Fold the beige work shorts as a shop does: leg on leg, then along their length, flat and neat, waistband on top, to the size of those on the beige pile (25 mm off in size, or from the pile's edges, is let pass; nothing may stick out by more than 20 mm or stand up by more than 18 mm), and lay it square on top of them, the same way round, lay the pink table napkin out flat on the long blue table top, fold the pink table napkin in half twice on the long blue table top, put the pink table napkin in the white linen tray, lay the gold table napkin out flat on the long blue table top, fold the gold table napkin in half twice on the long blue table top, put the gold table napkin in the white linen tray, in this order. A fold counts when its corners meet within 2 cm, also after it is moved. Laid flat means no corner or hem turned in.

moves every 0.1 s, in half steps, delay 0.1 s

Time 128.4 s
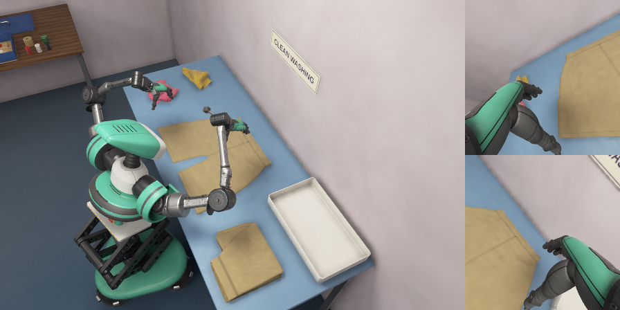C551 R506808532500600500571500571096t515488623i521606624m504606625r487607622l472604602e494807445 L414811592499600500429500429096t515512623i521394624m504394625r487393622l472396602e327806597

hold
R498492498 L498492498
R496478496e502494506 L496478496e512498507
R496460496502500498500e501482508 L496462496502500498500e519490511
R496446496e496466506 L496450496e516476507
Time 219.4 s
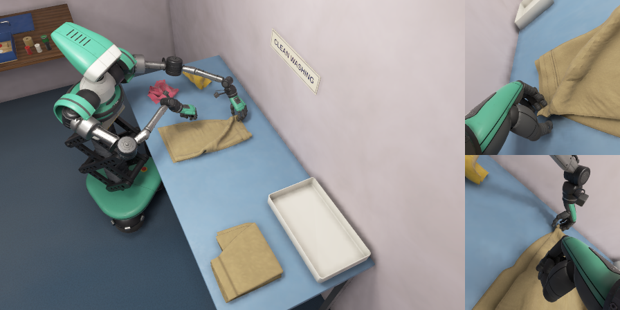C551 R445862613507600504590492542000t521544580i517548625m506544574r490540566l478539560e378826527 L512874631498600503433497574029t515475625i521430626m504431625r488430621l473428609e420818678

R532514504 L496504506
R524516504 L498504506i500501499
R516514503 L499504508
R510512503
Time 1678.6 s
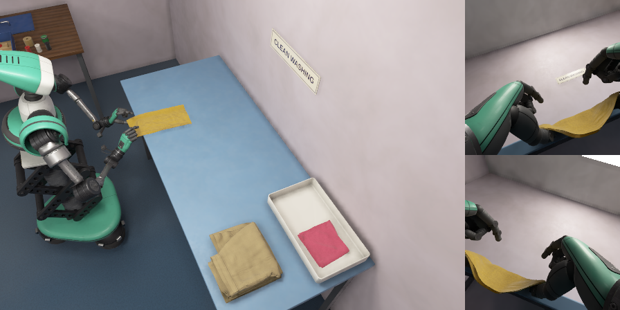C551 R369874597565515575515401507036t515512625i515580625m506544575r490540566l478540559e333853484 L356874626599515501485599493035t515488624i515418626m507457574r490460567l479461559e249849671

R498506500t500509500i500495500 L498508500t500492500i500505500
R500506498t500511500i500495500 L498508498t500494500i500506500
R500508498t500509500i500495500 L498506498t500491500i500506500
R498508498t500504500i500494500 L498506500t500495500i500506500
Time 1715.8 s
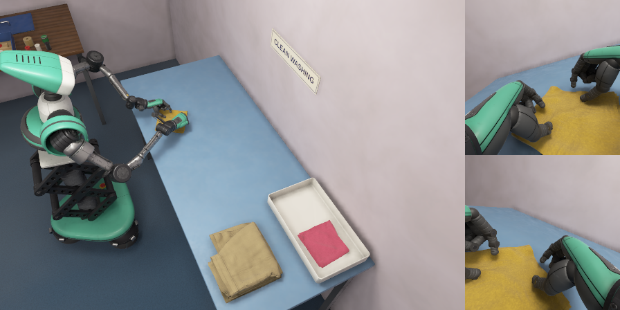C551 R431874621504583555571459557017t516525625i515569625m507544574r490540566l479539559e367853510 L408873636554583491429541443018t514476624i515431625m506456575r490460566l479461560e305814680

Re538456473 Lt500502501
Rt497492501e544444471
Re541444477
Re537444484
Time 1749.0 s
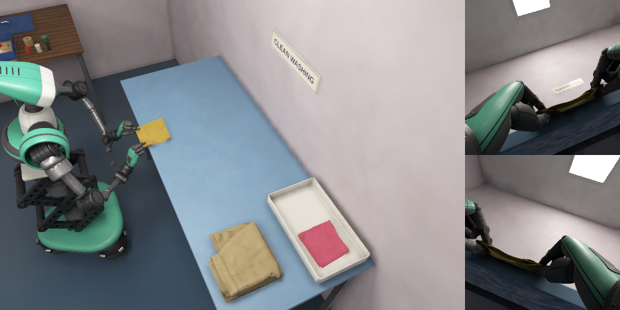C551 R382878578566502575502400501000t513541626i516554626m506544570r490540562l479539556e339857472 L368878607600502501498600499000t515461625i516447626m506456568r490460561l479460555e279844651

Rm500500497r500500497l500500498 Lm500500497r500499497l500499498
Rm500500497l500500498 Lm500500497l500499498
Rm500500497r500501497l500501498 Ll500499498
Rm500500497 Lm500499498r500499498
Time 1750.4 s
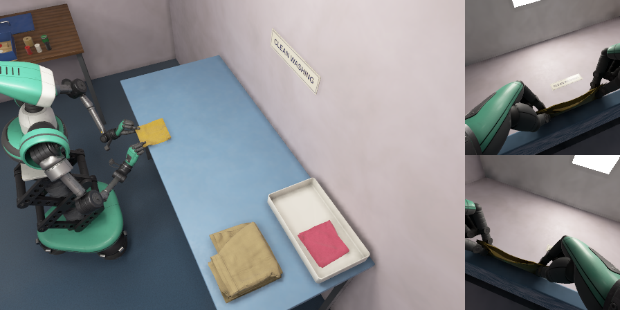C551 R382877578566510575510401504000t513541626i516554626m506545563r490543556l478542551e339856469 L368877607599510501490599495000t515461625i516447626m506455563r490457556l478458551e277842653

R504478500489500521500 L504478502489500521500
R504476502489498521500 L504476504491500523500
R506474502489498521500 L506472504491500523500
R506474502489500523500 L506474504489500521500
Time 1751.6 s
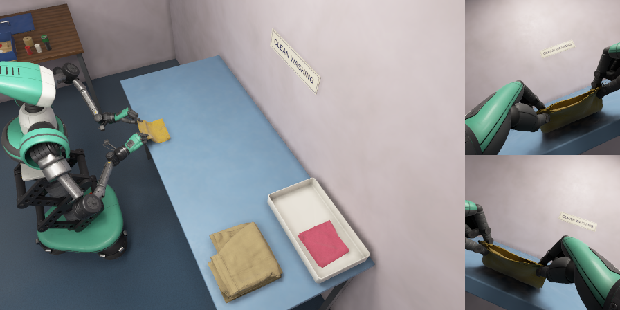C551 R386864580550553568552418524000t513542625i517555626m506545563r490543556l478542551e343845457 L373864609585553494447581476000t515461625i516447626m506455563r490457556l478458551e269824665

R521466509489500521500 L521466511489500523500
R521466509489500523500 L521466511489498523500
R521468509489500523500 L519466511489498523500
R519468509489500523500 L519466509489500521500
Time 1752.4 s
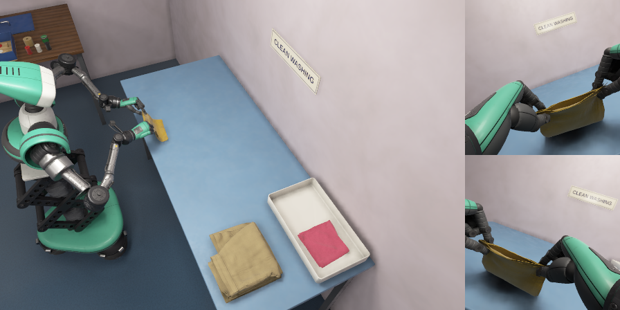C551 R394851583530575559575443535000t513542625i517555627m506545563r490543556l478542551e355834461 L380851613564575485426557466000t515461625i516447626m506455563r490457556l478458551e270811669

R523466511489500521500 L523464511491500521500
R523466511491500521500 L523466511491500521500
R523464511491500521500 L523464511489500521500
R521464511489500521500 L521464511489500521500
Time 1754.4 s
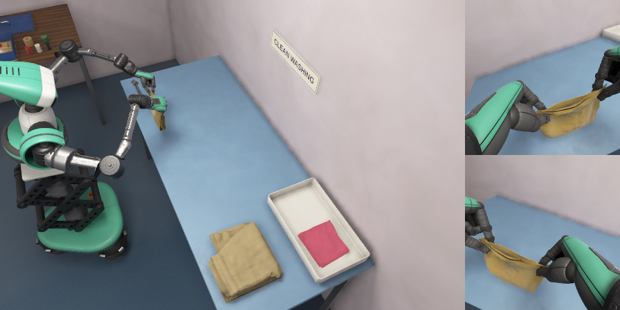C551 R408819590483591537591500542000t513542625i517555627m506545563r490543556l478542551e373810486 L395819620517591463409500458000t515461625i516447626m506455563r490457556l478458551e286784662

hold
hold
hold
hold
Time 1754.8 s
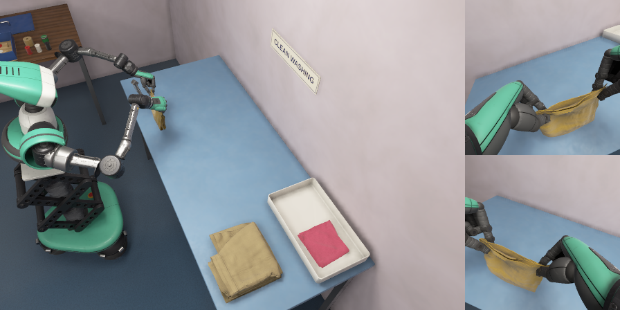C551 R408819590483591537591500542000t513542625i517555627m506545563r490543556l478542551e373810486 L395819620517592463409500458000t515461625i516447626m506455563r490457556l478458551e286784662

hold
hold
hold
hold
hold
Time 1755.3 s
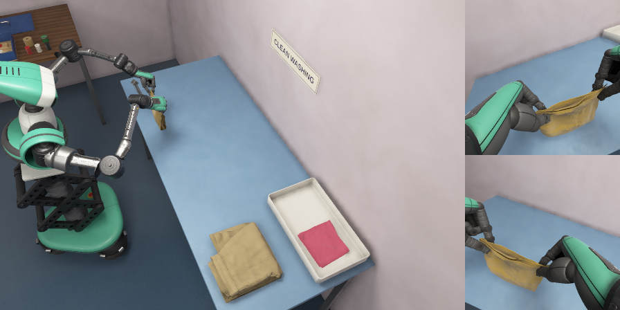C551 R408819590483591537591500542000t513542625i517555627m506545563r490543556l478542551e373810486 L395819620517592463409500458000t515461625i516447626m506455563r490457556l478458551e286784662

B501496500
B504491500
R502500498500500502500 B506485500
R504502496 B508481500
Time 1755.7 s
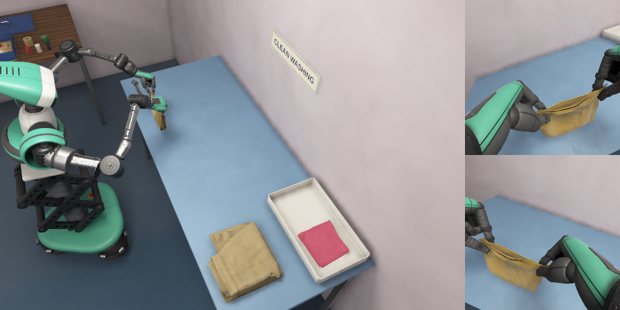C551 R409819589483591537591500542000t513542625i517555627m506545563r490543556l478542551e374810485 L395819619517591463409500458000t515461625i516447626m506455563r490457556l478458551e287784661

B510475500
L500498498 B512470500
B514465501
B516461501
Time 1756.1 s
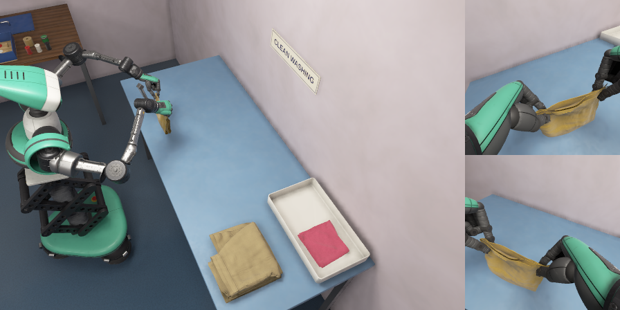C551 R417819582482591537591501542000t513542625i517555627m506545563r490543556l478542551e382810478 L404819611517591463409500458000t515461625i516447626m506455563r490457556l478458551e295784654

B518457500
B519453500
B521449501
B523445501
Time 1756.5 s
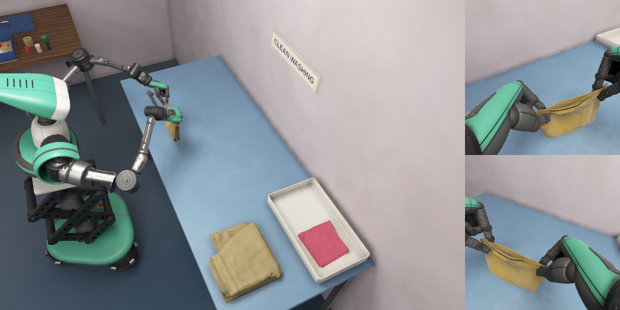C551 R431819569482591537591501542000t513542625i517555627m506545563r490543556l478542551e396810465 L418819598517591463409500458000t515461625i516447626m506455563r490457556l478458551e309784640

B524442500
B525439500
B526436501
B527434501
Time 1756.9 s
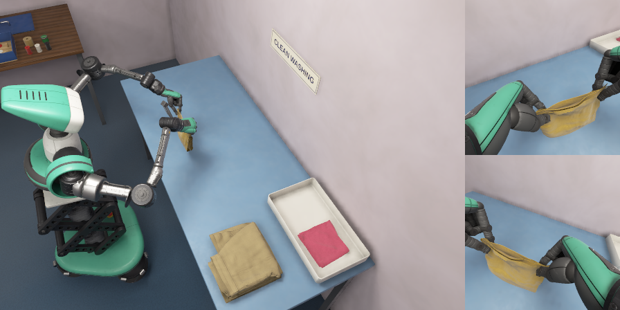C551 R450819551482591537591501542000t513542625i517555627m506545563r490543556l478542551e416810447 L437819581517591463409500458000t515461625i516447626m506455563r490457556l478458551e328784623

B527432500
B528431500
B529430501
B529429501
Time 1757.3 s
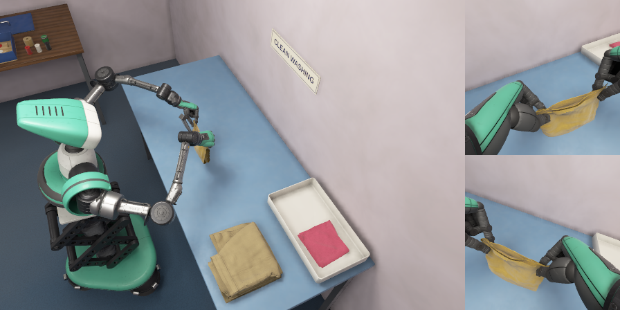C551 R473819530482591537590501543000t513542625i517555627m506545563r490543556l478542551e438810426 L459819560517592463410500457000t515461625i516447626m506455563r490457556l478458551e351784602

B529429500
B529429500
B529430501
B528431501
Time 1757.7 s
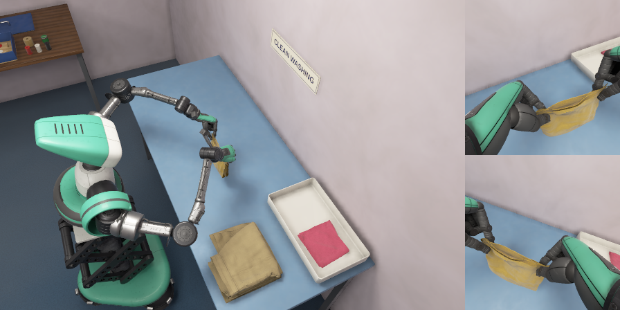C551 R497819508482591537590501543000t513542625i517555627m506545563r490543556l478542551e462810404 L483819538517592464410500457000t515461625i516447626m506455563r490457556l478458551e374784580

B528432501
B527434500
B526436500
B525439500
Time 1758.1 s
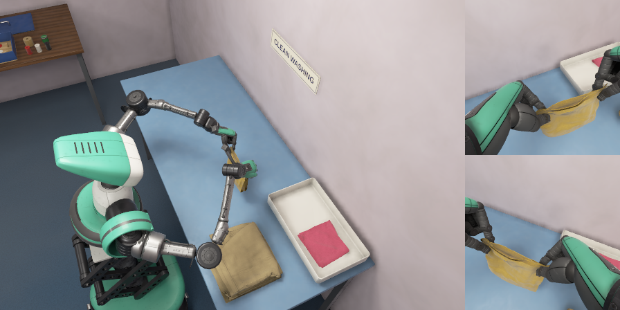C551 R517819490482591537590501543000t513542625i517555627m506545563r490543556l478542551e485810384 L503819520517592464410500457000t515461625i516447626m506455563r490457556l478458551e397784559

B524441501
B523445501
B521448501
B519452500
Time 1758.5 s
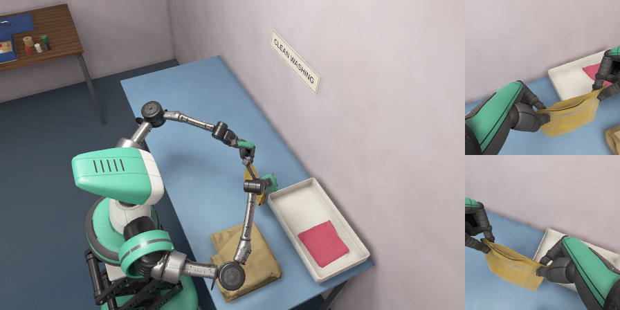C551 R537819471482591537590501543000t513542625i517555627m506545563r490543556l478542551e505810365 L523819501517592464410500457000t515461625i516447626m506455563r490457556l478458551e416784541

B518456500
B516461500
B514465501
B512470500
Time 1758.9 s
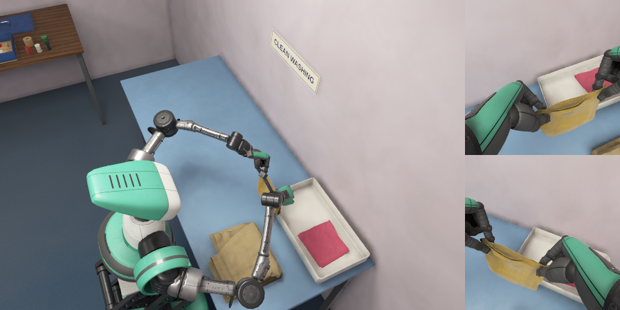C551 R553819457482591537590501543000t513542625i517555627m506545563r490543556l478542551e520810352 L539819486517592464410500457000t515461625i516447626m506455563r490457556l478458551e431784527

B511475500
B508480500
B506485500
B504491500
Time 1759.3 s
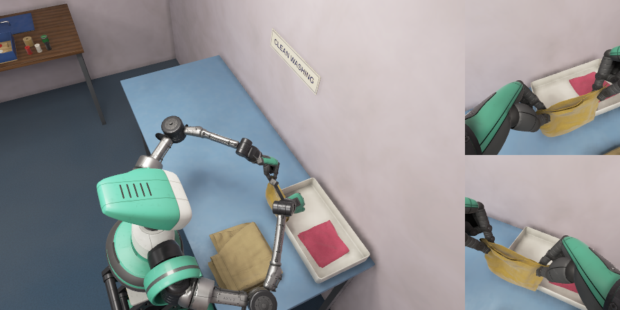C551 R563819448482591537590501543000t513542625i517555627m506545563r490543556l478542551e529810344 L549819477517592464410500457000t515461625i516447626m506455563r490457556l478458551e440784519

hold
hold
hold
hold
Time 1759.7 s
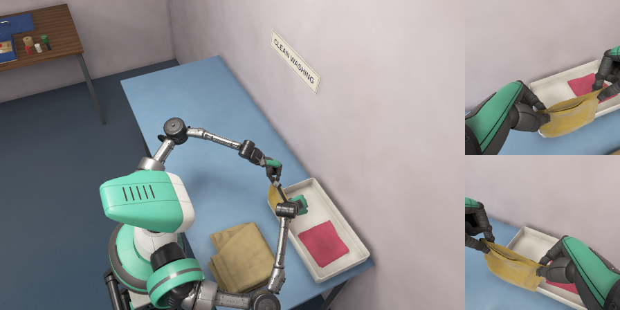C551 R565819446482591537590501543000t513542625i517555627m506545563r490543556l478542551e531810342 L551819475517592464410500457000t515461625i516447626m506455563r490457556l478458551e442784517

hold
hold
hold
hold
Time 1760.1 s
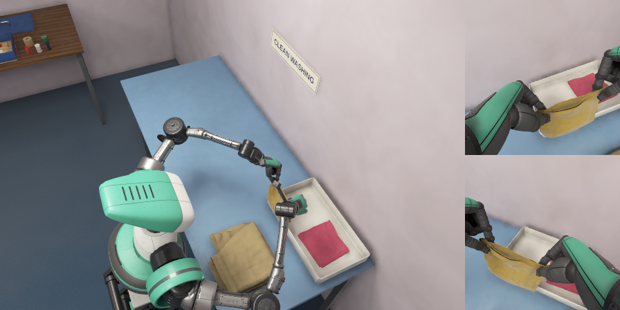C551 R565819446482591537590501543000t513542625i517555627m506545563r490543556l478542551e531810342 L551819476517592464410500457000t515461625i516447626m506455563r490457556l478458551e442784517

hold
hold
hold
hold
R504500502502500498500 L504500502502500498500
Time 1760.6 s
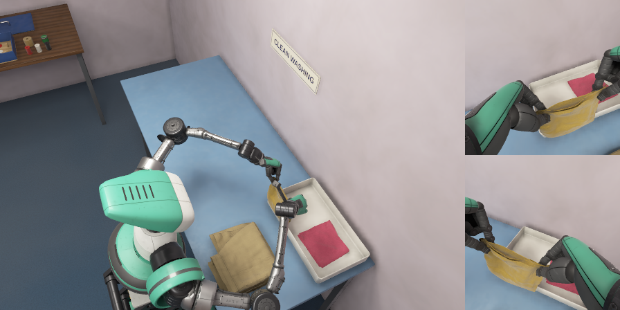C551 R565819446482591537590501543000t513542625i517555627m506545563r490543556l478542551e531810342 L551819476517592464410500457000t515461625i516447626m506455563r490457556l478458551e442784517

R512500505502500496500 L512500505502500496500
R520500507503500492500 L520500507503500492500
R527498510505500488500 L527500510505500488500
R533500512507500486500 L533500512507500486500
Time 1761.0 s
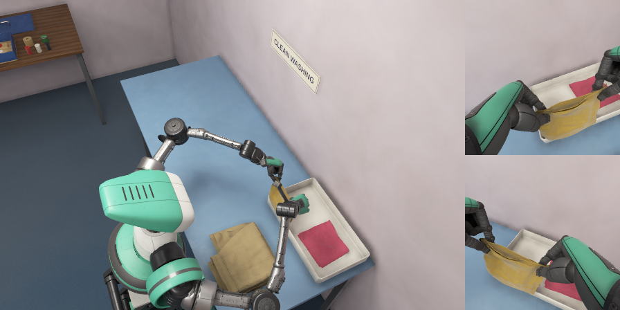C551 R568819448486591539590496543000t513542625i517555627m506545563r490543556l478542551e531810343 L554819477521591465410505457000t515461625i516447626m506455563r490457556l478458551e443784517

R537500514507502484500 L537500514507500484500
R539500514509502483500 L539500516507500484500
R539500514509500483500 L539502516509500483500
R539502514509500481500 L539502516509500481500
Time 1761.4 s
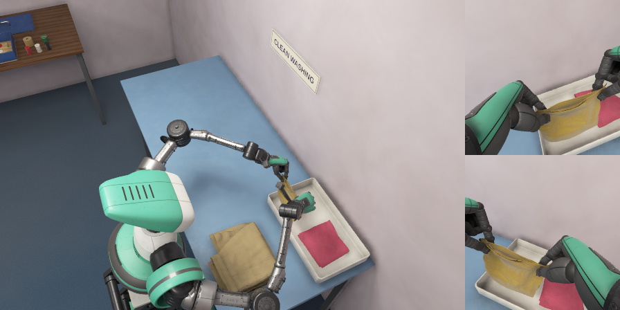C551 R576819451496590543589483542000t513542625i517555627m506545563r490543556l478542551e531811344 L563819480531590470411517458000t515461625i516447626m506455563r490457556l478458551e445786516

R537502514509502481500 L537502514509502479500e512506495
R537502516509502481500 L537502516509502481500
R537502516511502481500 L537500516509500481500
R535502514511500479500 L535502516509500479500
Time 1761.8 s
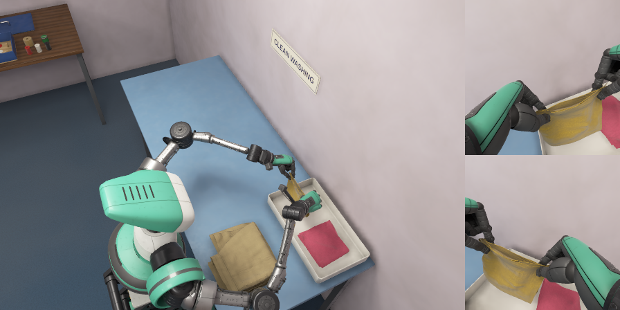C551 R584820454507588548587471541000t513542625i517555626m506545563r490543556l478542551e530814345 L570820483541587475413529460000t515461625i516447626m506455563r490457556l478458551e448788515

R533502514509500479500e498506504 L533504516509500479500
R535504516509502481500 L533506516509500481500
R537504518511502481500 L535506518509498481500
R535512518509500481500 L537512518507498482500
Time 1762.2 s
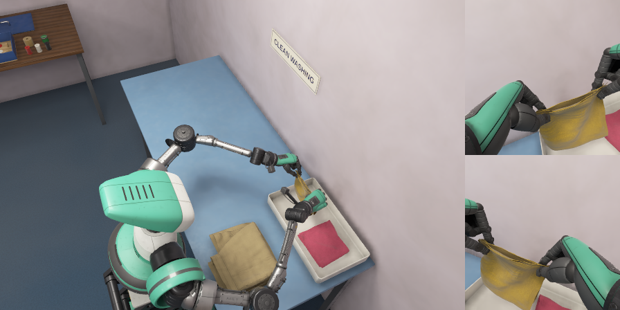C551 R593821457520582554581455538000t513542625i517554626m506545563r490543556l478542551e530816347 L579821487554582480419545463000t515461625i516447626m506455563r490457556l478458551e451792513

R537512516509500481500 L537512518507500482500
R537516516509500483500 L535514518509500481500
R535516516509500481500 L535516518509500481500
R533518516509502481500 L533520514509500481500
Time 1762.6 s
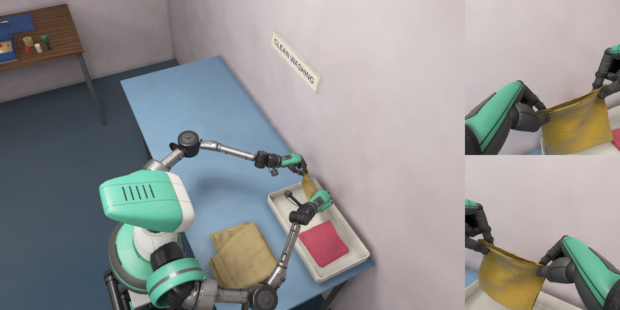C551 R601823461530575559574443535000t512542625i517554626m506545563r490543556l478542551e529819351 L587823491565575485426557466000t515461625i516447626m506455563r490457556l478458551e455799511

R531518514511502481500 L529520514509500479500
R527518512511500481500 L525518512509500479500
R523518511509500479500 L523520513509498481500
R523522511509500483500 L525522512509498483500
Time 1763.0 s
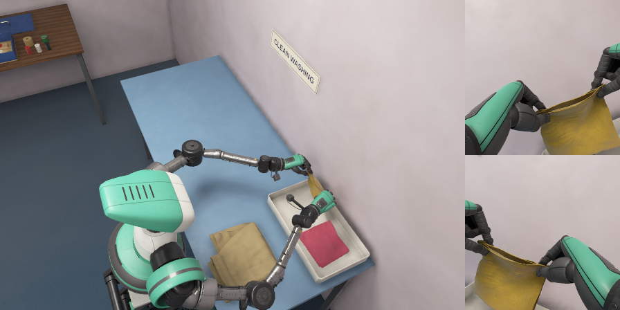C551 R608827464540566564566431531000t512542625i517554626m506545563r490543556l478542551e528825355 L594827494574566489434569470000t515461625i516447626m506455563r490457556l478458551e458810508

R527526512507500486500 L527526512507500484500
R525528510507502488500 L523528513505500486500
R519528509505502488500 L519530509505500488500
R510522505505500490500 L510522505505500490500
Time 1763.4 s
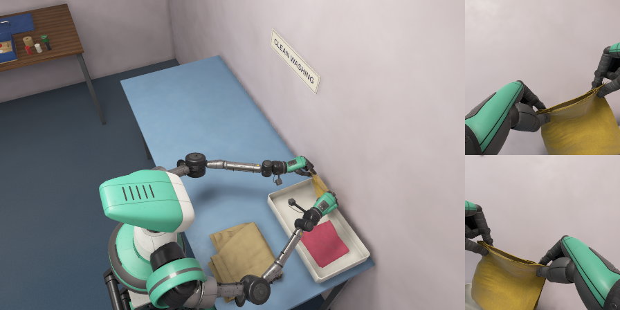C551 R613832467546559566558423527000t512541625i517554626m506545563r490543556l478542551e524831363 L600832496581559492442577473000t515461625i516447626m506455563r490457556l478458551e462823500

R506514502503500492500 L504518502503498492500
R502508500 L500508502
hold
R498498500502500500500 L498498500
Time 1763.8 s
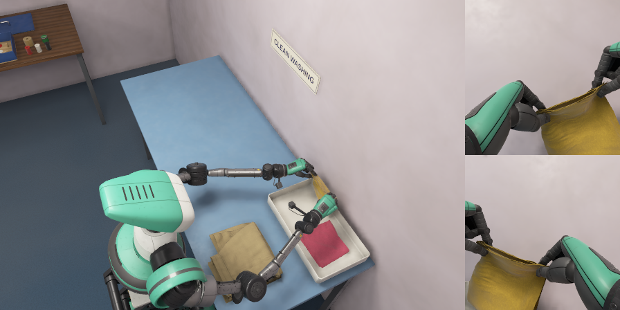C551 R615835467549555567555420526000t512541626i517554626m506545563r490543556l478542551e521835367 L601835497583555494445580474000t515461625i516447626m506455563r490457556l478458551e463831493

hold
hold
hold
hold
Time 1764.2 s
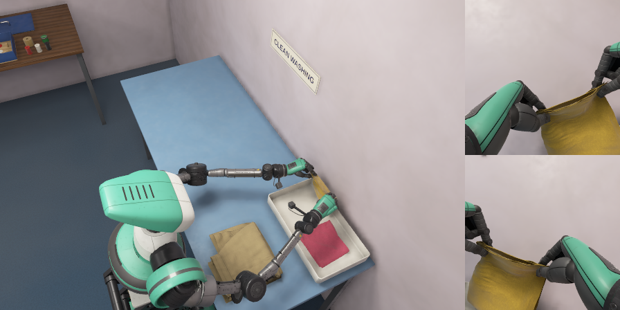C551 R615835467549555568555420525000t512541626i517554626m506545563r490543556l478542551e521835367 L601835497583555494446580474000t515461625i516447626m506455563r490457556l478458551e463831493

hold
hold
hold
hold
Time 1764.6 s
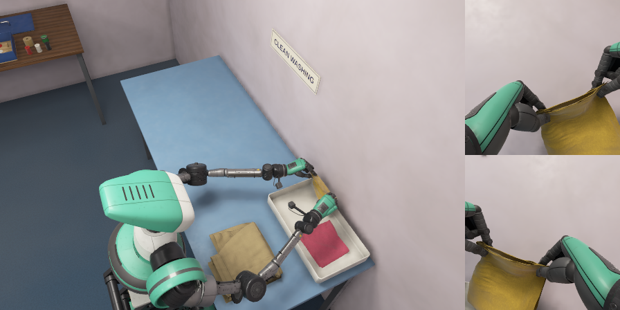C551 R615835468549555568555420525000t512541626i517554626m506545563r490543556l478542551e521835367 L601835497583555494446580474000t515461625i516447626m506455563r490457556l478458551e463831493

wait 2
R500500500 L500500500
R500504498 L500504500
R500508498 L500508498
R500510498 L500508498
R500510500 L500508498502502500500
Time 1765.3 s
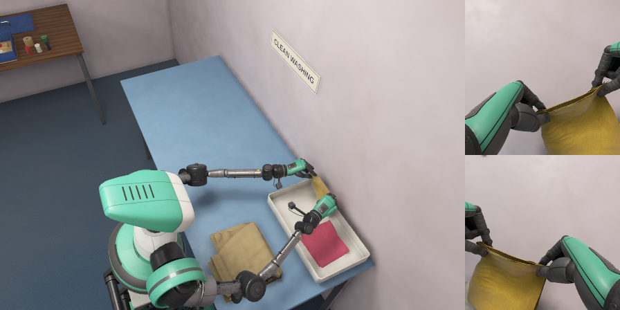C551 R615836467549555568555420525000t512541626i517554626m506545563r490543556l478542551e521836367 L601836497583555494446580474000t515461625i516447626m506455563r490457556l478458551e463832493

R500512498 L500510498
R500512498 L500512500
R500510498 L500512498
R500510500 L498510498
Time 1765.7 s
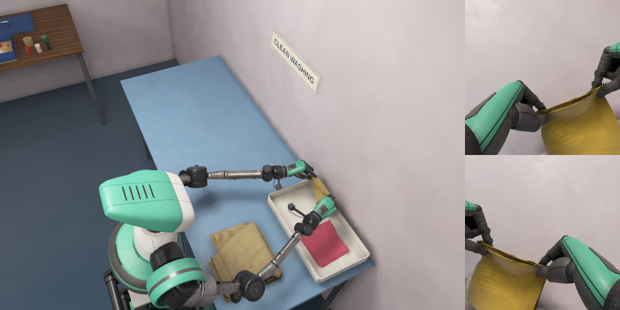C551 R615839467549555568555420525000t512541626i517554626m506545563r490543556l478542551e520837368 L601839497583555493445580475000t515461625i516447626m506455563r490457556l478458551e464833491

R500510500498500500500 L498510500500500502500
R498510498 L498510500
R498510498498500502500 L496508500498500502500
R496512498498500504500 L496510498498500504500
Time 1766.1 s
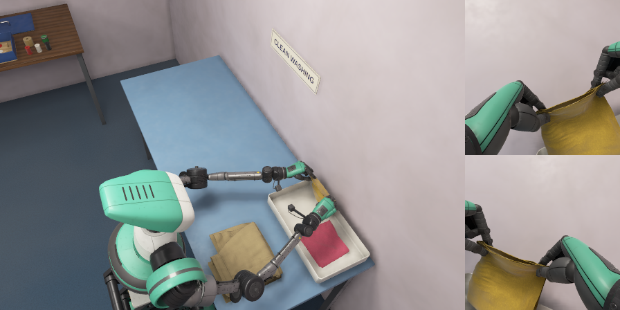C551 R615841467549555567555420526000t512541626i517554626m506545563r490543556l478542551e520837368 L601841497583555493445580475000t515461625i516447626m506455563r490457556l478458551e464834490

R496508496498500504500 L496508498498500504500
R496508496498500504500 L494508496498500504500
R494508496498500504500 L494506496
R492506497 L494506498498500502500
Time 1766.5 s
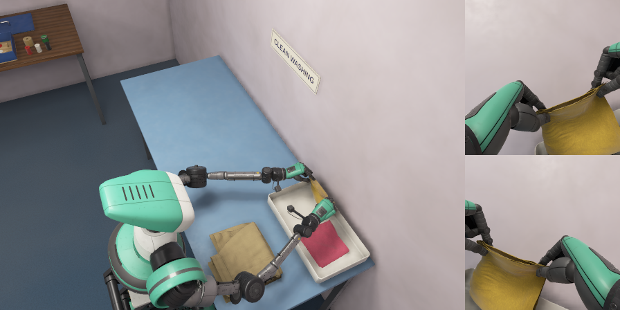C551 R614843467548557567557422527000t512541626i517554626m506545563r490543556l478542551e520837367 L600843496582557492443578474000t515461625i516447626m506455563r490457556l478458551e463834492

R492506497498500502500 L494508496498500504500
R494506496498500504500 L492506497e493488516
R494506496498500504500 L492506499498500504500e493488516
R494508496498500504500 L492508499498500504500e495492512
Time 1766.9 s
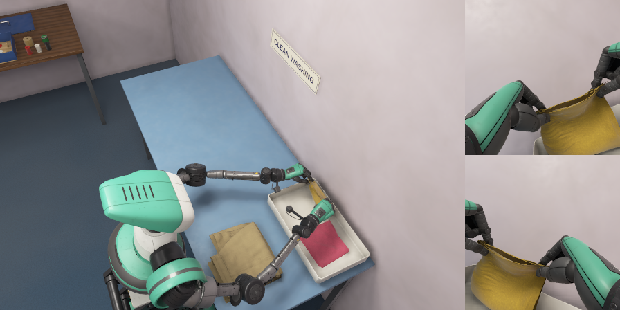C551 R613845466546559566559424528000t512541625i517554626m506545563r490543556l478542551e520838365 L599845495580559492441576473000t515461625i516447626m506455563r490457556l478458551e462833494

R492510497498500504500 L494508496498500504500i508536479e495492512
R492506497498500504500 L494506496498500504500e495492512
R492508495498500504500 L492506497498500504500e495492510
R494506494498500504500 L492506497498500504500
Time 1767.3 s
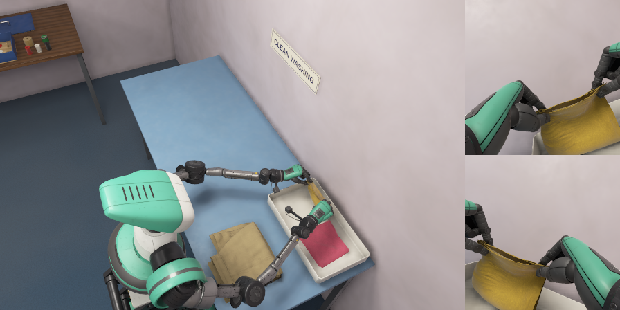C551 R611847465544561565561426528000t512541625i517554626m506545563r490543556l478542551e520838363 L597847495579561492439574472000t515461625i516447626m506455563r490457556l478458551e460831497

R492506497 L490504497498500504500
R492506497498500504500 L490506497
R492506497 L492506497498500504500
R492504497498500502500 L492506497
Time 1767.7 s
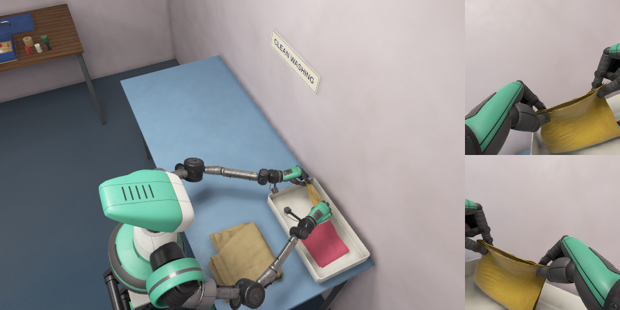C551 R609849464542564564563428529000t512541625i517554626m506545563r490543556l478542551e520838361 L595848494577564491437572471000t515461625i516447626m506455563r490457556l478458551e459830499

R492506495498500504500 L492504497498500504500
R492506495498500504500 L492508497
R492504495 L492504497498500502500
R492506497498500502500 L490506497498500504500
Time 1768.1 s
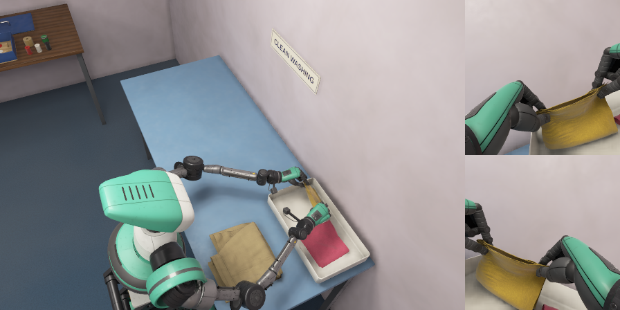C551 R608850464541566564565430530000t512541625i517554626m506545563r490543556l478542551e520839359 L594850493575565490435570470000t515461625i516447626m506455563r490457556l478458551e458829501

R492506497498500504500e505494486 L490506497
R492506495498500504500 L492506497498500504500
R492506495498500504500 L492506497
R492504497 L492502497498500502500
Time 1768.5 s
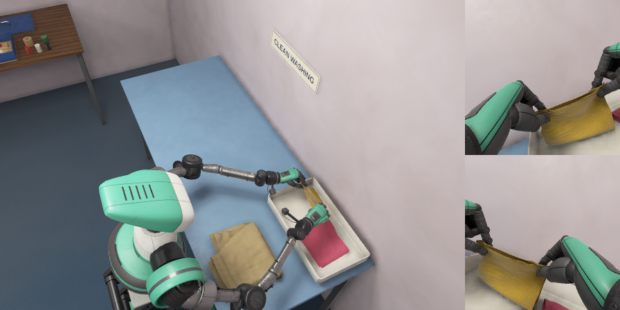C551 R606852463539567563567432531000t512541625i517554626m506545563r490543556l478542551e521839357 L592852492573567489433568469000t515461625i516447626m506455563r490457556l478458551e457828502

R492504495498500502500 L490506497498500504500
R492506495498500504500 L492506497
R492508497498500504500 L492504497500502504500
R492506497498500504500 L492508497498502504500
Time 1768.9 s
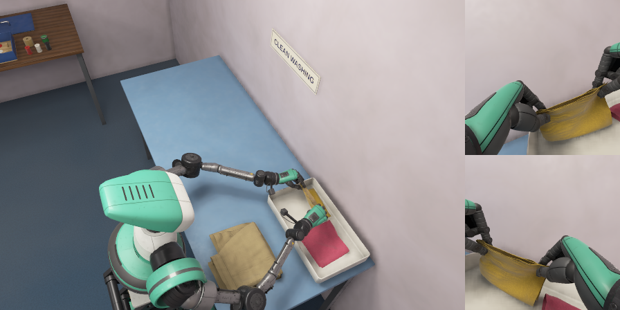C551 R604853462538569562568434532000t512541625i517554626m506545563r490543556l478542551e521839355 L590853492572569489432566468000t515461625i516447626m506455563r490457556l478458551e456828504

R490506495 L492506497498500504500
R492506495498500504500 L492508497
R492508497 L492504497498500502500
R492506497498498504500 L492506497498500504500
